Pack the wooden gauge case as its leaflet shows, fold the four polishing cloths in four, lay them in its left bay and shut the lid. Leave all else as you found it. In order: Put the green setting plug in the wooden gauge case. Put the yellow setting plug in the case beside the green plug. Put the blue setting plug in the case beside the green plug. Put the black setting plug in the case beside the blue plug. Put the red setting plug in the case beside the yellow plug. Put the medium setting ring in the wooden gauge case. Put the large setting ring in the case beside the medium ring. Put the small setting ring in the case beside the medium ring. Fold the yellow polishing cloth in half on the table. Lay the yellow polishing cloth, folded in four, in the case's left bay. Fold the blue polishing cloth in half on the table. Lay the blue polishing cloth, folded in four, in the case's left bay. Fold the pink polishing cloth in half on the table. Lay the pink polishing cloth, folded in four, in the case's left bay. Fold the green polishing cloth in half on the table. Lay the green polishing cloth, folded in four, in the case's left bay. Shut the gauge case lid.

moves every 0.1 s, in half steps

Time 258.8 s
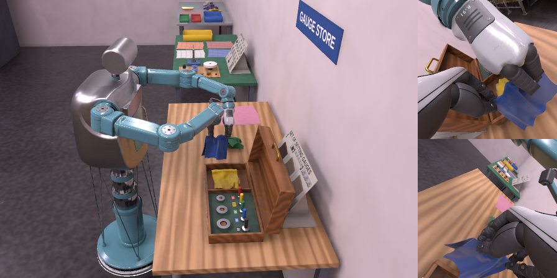C532 R504734623500600500502500600000t515537625i523552626m509551626e458689546 L525734624501600500484500599000t515460625i525449626m507455624e471685696

B517440497
B516444497
B515448497
B513453497
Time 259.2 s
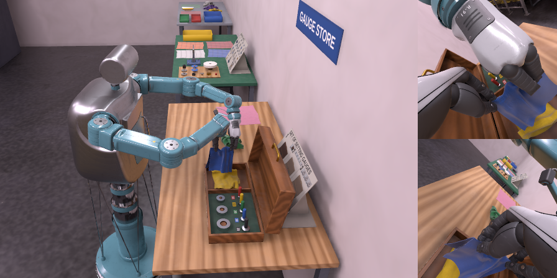C532 R509734596500600500503500600000t515537625i523552626m509551626e463689520 L530734596501600500485500599000t515460625i525449626m507455624e477685669

B512458498
B510463498
B509468498
B507475498
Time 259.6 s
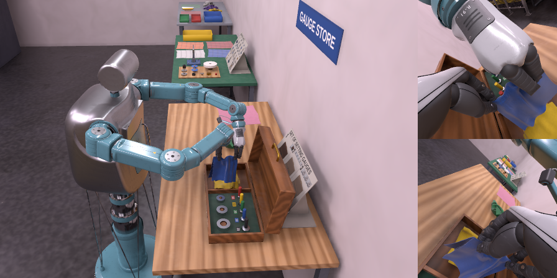C532 R512734578500600500503500600000t515537625i523552626m509551626e465689502 L533734578501600500486500599000t515460625i525449626m507455624e480685651

B505481499
B503488500
B502494500
hold
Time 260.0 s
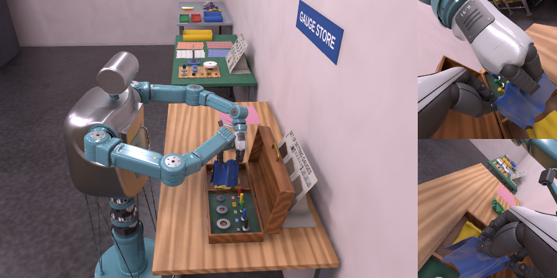C532 R513734571500600500504500600000t515537625i523552626m509551626e466689496 L534734572501600500486500599000t515460625i525449626m507455624e482685645

hold
hold
hold
hold
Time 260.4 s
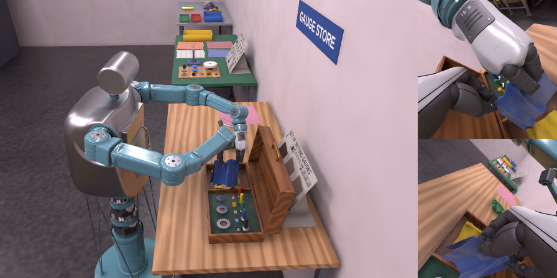C532 R513734572500600500504500600000t515537625i523552626m509551626e466689496 L534734572501600500486500599000t515460625i525449626m507455624e482685645

hold
hold
hold
hold
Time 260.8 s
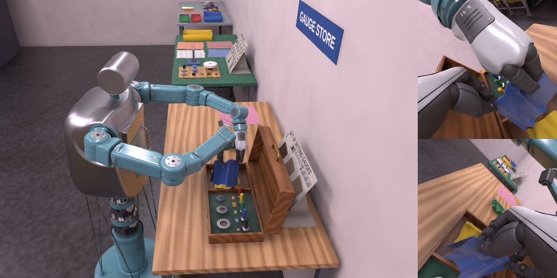C532 R513734572500600500504500600000t515537625i523552626m509551626e466689496 L534734572501600500486500599000t515460625i525449626m507455624e482685645

hold
hold
hold
hold
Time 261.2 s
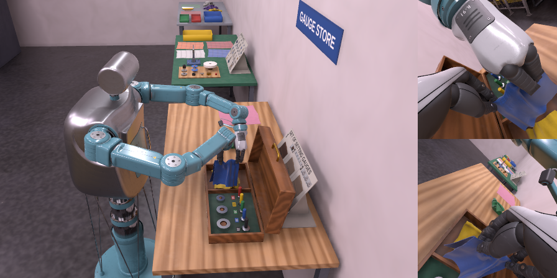C532 R513734572500600500504500600000t515537625i523552626m509551626e466689496 L534734572501600500486500599000t515460625i525449626m507455624e482685645

hold
hold
hold
hold
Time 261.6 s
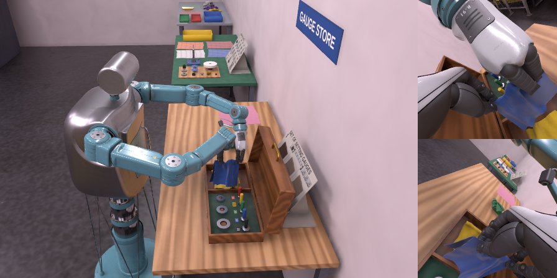C532 R513734572500600500504500600000t515537625i523552626m509551626e466689496 L534734572501600500486500599000t515460625i525449626m507455624e482685645

hold
hold
hold
R502512502 L502512502
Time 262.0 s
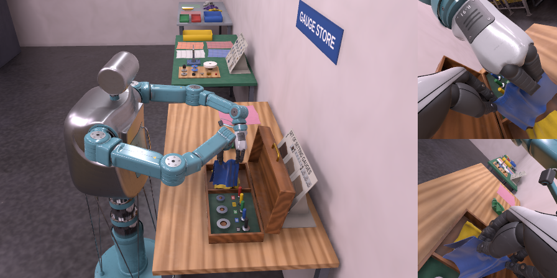C532 R513734572500600500504500600000t515537625i523552626m509551626e466689496 L534734572501600500486500599000t515460625i525449626m507455624e482685645

R502526504 L504526504
R505542506500498500500 L508540505500498500500
R507550507 L511548509
R505550510500498500500 L509550511500498502500
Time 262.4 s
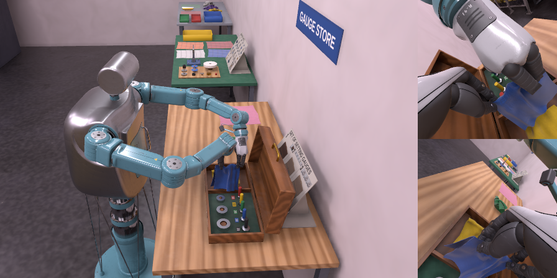C532 R514743573500600500503500600000t515537625i523552626m509551626e466693498 L536743574500600500485500599000t515460625i525449626m507455624e481689644

R501546516 L505546516
R500542522 L502542522
R498540528 L501540530
R499540534 L499540536
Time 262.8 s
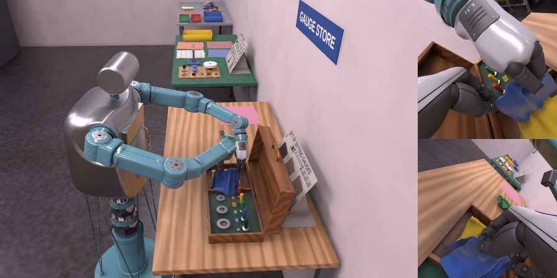C532 R514752578500600500502500600000t515537625i523552626m509551626e467698503 L536751579500600500485500599000t515460625i525449626m507455624e480694645

R499540538 L498540540
R498538540 L498538540
R498536540 L500538540
R497536538e500510540 L499536538e492512523
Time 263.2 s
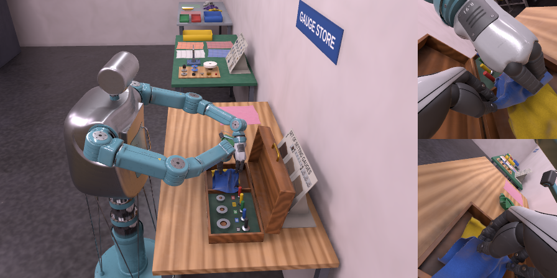C532 R514759586500600500502500600000t515537625i523552626m509551626e467702512 L536760587500600500485500599000t515460625i525449626m507455624e478699651

R497538538 L499536538
R497536538 L499536538
R497536538 L498538540
R498536540 L498536540
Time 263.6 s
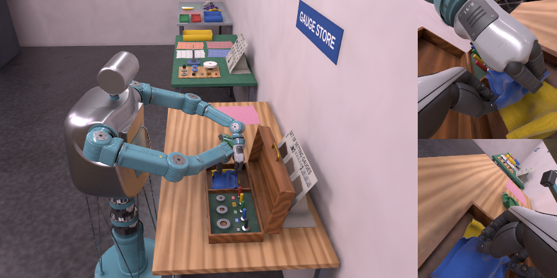C532 R514766593500600500502500600000t515537625i523552626m509551626e466705521 L536766594500600500485500599000t515460625i525449626m507455624e476702655

R498536540 L500536540
R500534540 L500534540
R499532538 L497534538
R499524530 L499526530
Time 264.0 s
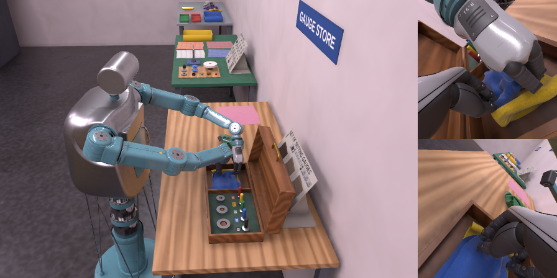C532 R513774603499600500502500600000t515537625i523552626m509551626e463707534 L535774603500600500485500599000t515460625i525449626m507455624e474706658

R498518518 L500516518
R499508508 L501506508
hold
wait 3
Rt502525491 Lt502478491i496513495m498506497
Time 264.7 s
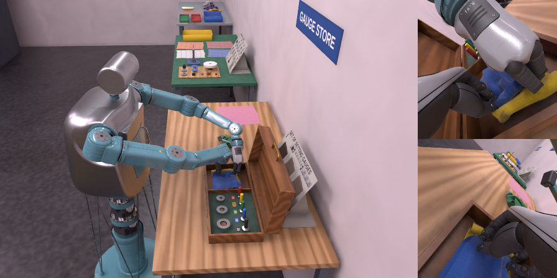C532 R513776604500600500502500600000t515536625i523552626m509551626e462708538 L535776605500600500485500599000t515460625i525449626m507455624e474707658

Rt501515494i499496497m498497496 Lt501487495i498505498m499499499
Rt500500498i501509501m498508499 Lt500503498i499492500m500487501
Rt500492499i500512500m499513499 Lt500512500i498485500m501481502
Rt500489500i500513500m499514500 Lt500513500i499487499
